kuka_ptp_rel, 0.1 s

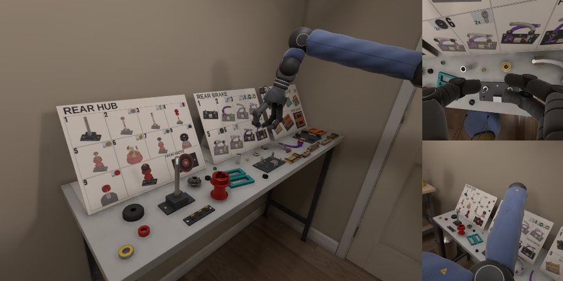R joints 85 84 -76 93 -85 5 -140, 672 -730 141, 23 13 -96, -48 -85 -23, 35, tips 0 -30 159, 15 28 160, -15 28 160. Torso joints 675. Base. Camera 548 162 421, 34 -86 -38, -92 -39 7

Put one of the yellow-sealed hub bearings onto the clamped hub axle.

PTP_REL {A1 3.46, A2 -0.31, A3 -4.22, A4 -0.22, A5 0.14, A6 0.14, A7 0.61}
GRIP(35.7)
